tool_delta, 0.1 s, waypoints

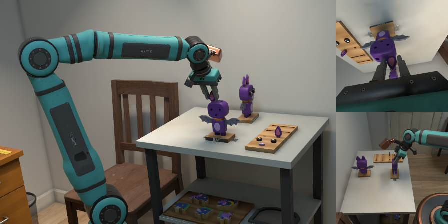R 127 465 1726, 25 90 36, -84 1 54, 29. Camera 642, -3 28 96, 99 10 0

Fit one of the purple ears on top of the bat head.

R500500500499500501500
